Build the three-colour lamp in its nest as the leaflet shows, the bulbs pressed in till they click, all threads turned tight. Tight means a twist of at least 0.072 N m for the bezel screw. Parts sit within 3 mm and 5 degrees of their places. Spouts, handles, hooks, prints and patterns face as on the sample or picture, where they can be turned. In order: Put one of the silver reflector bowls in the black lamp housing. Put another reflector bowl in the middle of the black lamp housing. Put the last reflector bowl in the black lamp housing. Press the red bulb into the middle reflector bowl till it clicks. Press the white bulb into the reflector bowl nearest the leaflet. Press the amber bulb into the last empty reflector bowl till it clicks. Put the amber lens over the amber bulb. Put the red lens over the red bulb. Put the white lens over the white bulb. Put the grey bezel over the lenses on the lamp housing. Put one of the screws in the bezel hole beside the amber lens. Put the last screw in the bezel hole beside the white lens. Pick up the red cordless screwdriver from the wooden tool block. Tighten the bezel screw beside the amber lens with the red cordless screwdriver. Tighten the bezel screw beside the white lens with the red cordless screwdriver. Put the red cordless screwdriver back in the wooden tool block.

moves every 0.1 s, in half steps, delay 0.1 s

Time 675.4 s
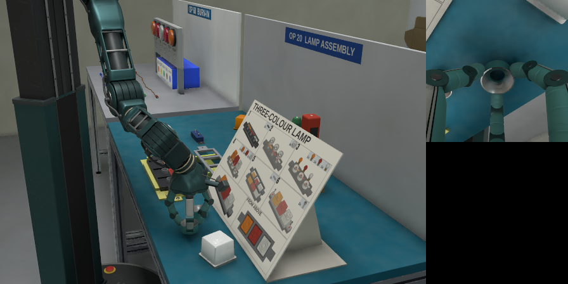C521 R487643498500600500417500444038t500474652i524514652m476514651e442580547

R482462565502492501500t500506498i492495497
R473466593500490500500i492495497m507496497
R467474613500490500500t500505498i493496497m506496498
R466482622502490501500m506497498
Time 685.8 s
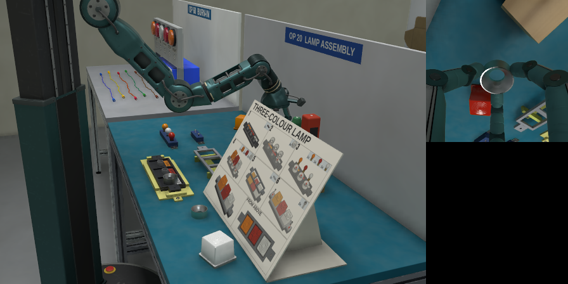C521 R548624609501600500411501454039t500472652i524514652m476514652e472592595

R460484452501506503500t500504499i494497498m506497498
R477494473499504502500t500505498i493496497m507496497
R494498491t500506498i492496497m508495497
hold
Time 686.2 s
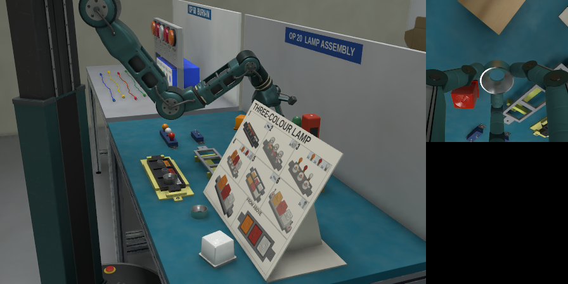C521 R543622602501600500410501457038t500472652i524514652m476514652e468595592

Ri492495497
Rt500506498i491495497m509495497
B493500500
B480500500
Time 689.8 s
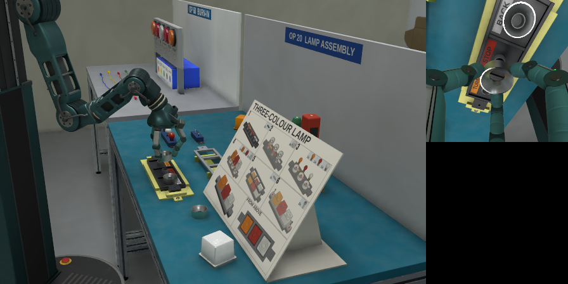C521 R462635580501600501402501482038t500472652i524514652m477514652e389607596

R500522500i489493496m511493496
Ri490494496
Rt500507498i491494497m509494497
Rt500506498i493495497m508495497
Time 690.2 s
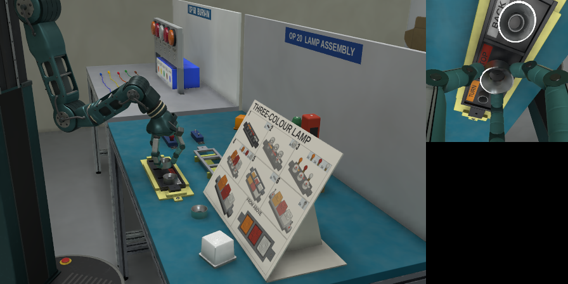C521 R462638580501600501401501483038t500473652i524514652m477513652e388608597

R500500500t500504499i495497499m505497498
R502504501t500502499i496497499m504497498
R503508499499498502500i497498499m503498498
R503512499t500501499i497498499m503498499
R502514501500500500500t500502499m503498499
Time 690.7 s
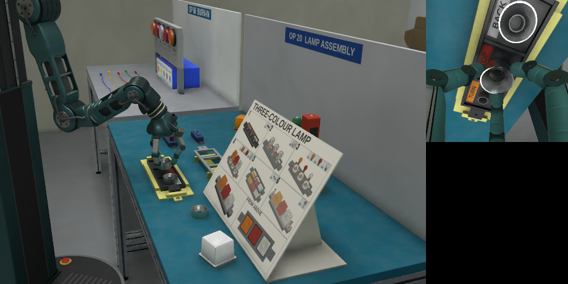C521 R463639580500600500402500482039t500472652i524514652m476514652e388608597

R500514500t500505499i494496498m506496498
R500514500t500507498i491494497m509494497
R500514500t500508498i490494496m510494496
R500512500t500507498i491494497m509494497
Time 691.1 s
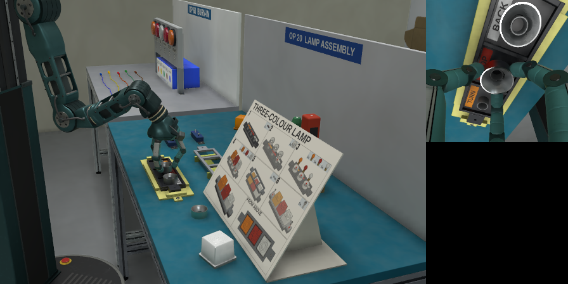C521 R463643580500600500402500482038t500472652i524514652m477514652e387608597

R500508500t500505498i493495497m507496497
Rt500503499i495496498m505497498
Rt500502499i497497498m504497498
Ri498498499m503498499
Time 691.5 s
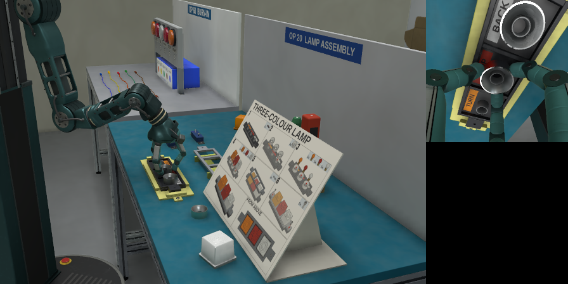C521 R463644580500600500402500482039t500472652i524514652m476514652e387608597

Ri498498499m503498499
Rt500501500i499499500m501499500
Rt500500501i499500500m501500500
Rt500499500i501500500m499500500
Rt500498500i501501500m499501500
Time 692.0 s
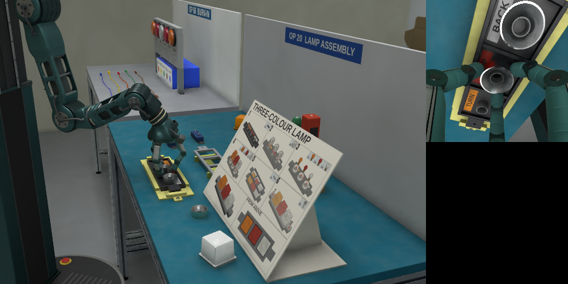C521 R463644580500600500402500482040t500471653i525514653m476514652e387608597

Rt500497500i502501500m498501500
Rt500496500i503502500m497502500
Rt500492500i505503500m495503500
Rt500491500i505503500m495503500
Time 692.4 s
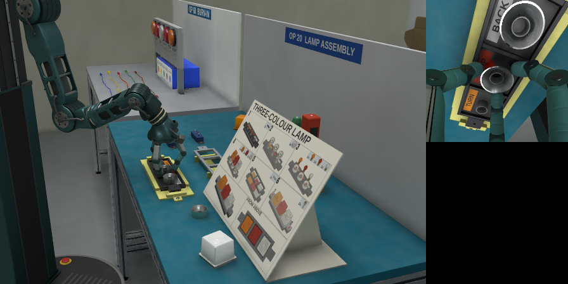C521 R463644580500600500402500482047t500468652i528516653m473516652e387608597

Rt500491500
Rt500497500
R499494502t500501500m497502500
R499482502t500503500
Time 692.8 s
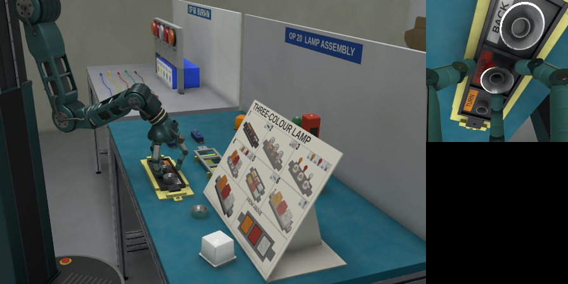C521 R463643580500600500402500482057t500461652i531518652m470518652e387608597

R500468500m498501500
R500458500m500500501
R508456481500504500500m501500500
R522462452500510500500
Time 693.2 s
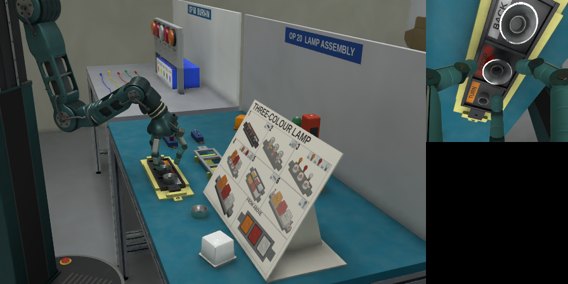C521 R463636579500600500402500482057t500463652i531518652m468519653e390607596

R537472424502516501500
R549480403499520502500
R553486393499522502500
R554490391500522500500
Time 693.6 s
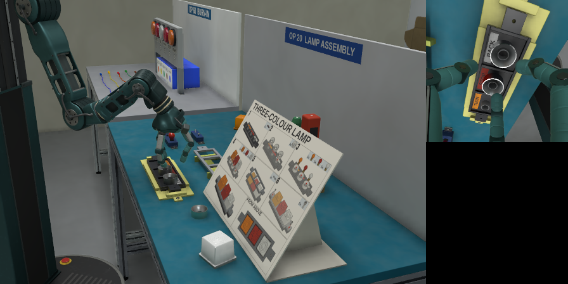C521 R472631562500600500400500495056t500463652i531518652m469518652e403601586

R554494391498520499500
R554496391498520499500
R553498393498522499500
R553502393497522498500
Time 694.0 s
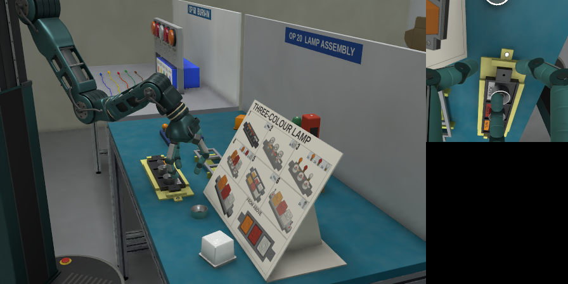C521 R483630538499600501401499511056t500463652i531518652m469518652e415590573

R544508409497518498500
R533512433498512499500
R520518463498508499500
R509522487
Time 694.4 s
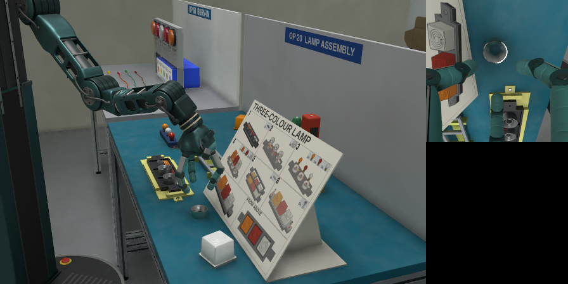C521 R492632520499600500403499524056t500463652i531518652m469518652e423578563

R501520498
hold
hold
hold
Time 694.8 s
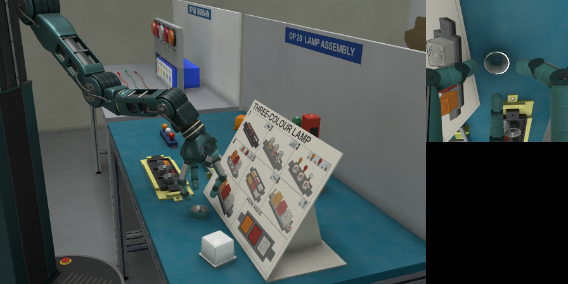C521 R492634519500600500403500524056t500463652i531518652m469518652e422578564

R501506503
R501528503
R499550502501500498500
R500550500
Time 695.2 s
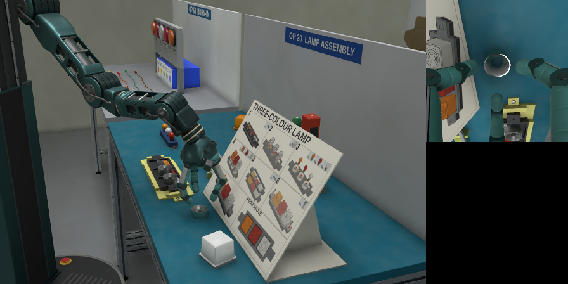C521 R492640520500600500403500524056t500463652i531518652m469518652e422578564

R500540500
R500528500
R500520500
hold
